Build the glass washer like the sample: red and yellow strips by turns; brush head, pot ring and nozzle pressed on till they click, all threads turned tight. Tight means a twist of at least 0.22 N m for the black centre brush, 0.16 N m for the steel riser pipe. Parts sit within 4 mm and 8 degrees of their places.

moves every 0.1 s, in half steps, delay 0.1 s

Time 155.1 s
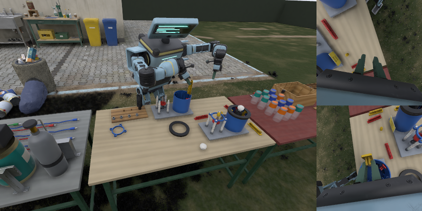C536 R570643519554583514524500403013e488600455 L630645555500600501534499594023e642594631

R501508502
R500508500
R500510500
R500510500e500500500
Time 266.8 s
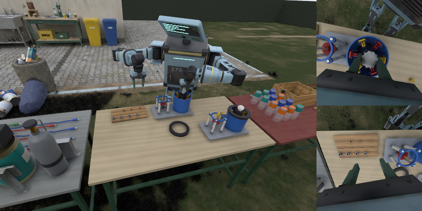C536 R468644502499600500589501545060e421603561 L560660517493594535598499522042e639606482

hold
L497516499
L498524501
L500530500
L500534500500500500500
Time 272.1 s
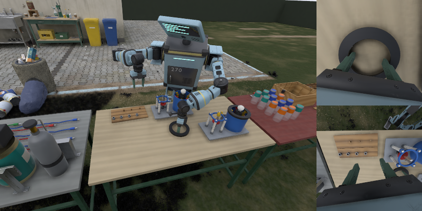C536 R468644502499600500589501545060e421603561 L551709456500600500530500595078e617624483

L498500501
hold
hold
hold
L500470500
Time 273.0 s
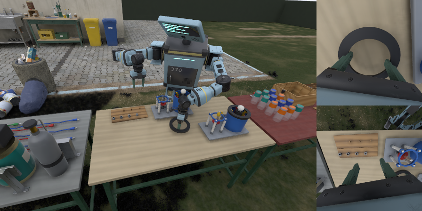C536 R468644502499600500589501545060e421603561 L551697456500600500530500595093e620616481

L502380515500502500500
L505386535500508500500
L510396555502514499500
L513412579502520499500
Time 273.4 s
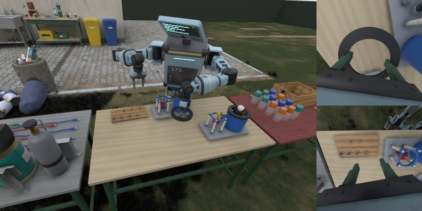C536 R468644502499600500589500545060e421603561 L551671460499600500532501595093e625602480

L516428596500524500500
L518444608500526500500e526458508
L517458613502528499500
L516466616502528499500
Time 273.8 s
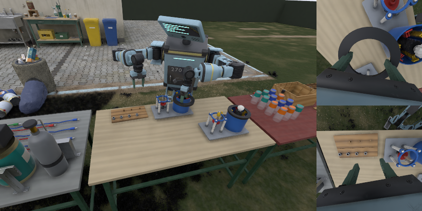C536 R468644502499600500589500545060e421603561 L555654479499600500548501588093e632592481

L517472618502528499500
L518494615502528499500
L517522609502528499500e478496499
L511552580502520499500
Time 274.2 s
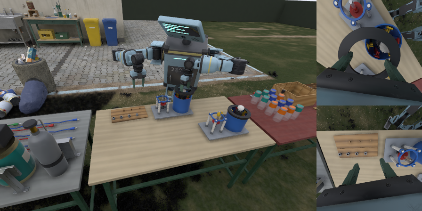C536 R468644502499600500589500545060e421603561 L559648505500600500565501576093e633587482

L506570548500512500500
L503568524
L501548509
L499524503
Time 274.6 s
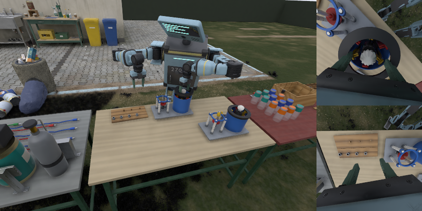C536 R468644502499600500589500545060e421603561 L561661517500600499573501568093e628593481

hold
L500500500
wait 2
L500500500
hold
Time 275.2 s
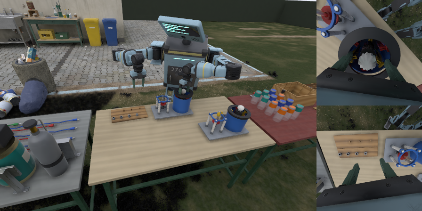C536 R468644502499600500589501545060e421603561 L561664517500600500573500568093e628595481

hold
L499502498
L498504497
L496506498502500499500
L496506498
L496508498
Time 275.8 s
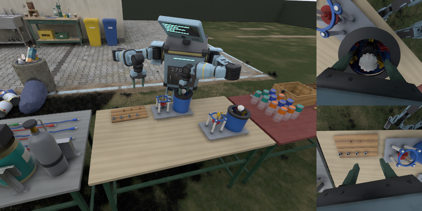C536 R468644502499600500589501545060e421603561 L560665517500600500573500568093e627596481

L496508498
L499508498
L500508500
L500510500
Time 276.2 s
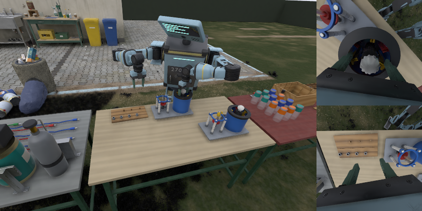C536 R468644502499600500589501545060e421603561 L560667516500600500573500568093e627597480

L500512500
L500510500
hold
hold
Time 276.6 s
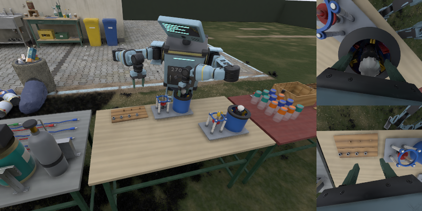C536 R468644502499600500589501545060e421603561 L560669516500600500573500568093e627599480

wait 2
L499508498
L499516498
L500522500
L500530500
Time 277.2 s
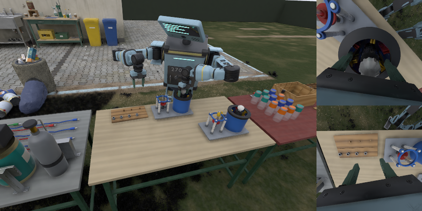C536 R468644502499600500589501545060e421603561 L560670516500600500573500568093e627599480

L502530499
hold
hold
hold
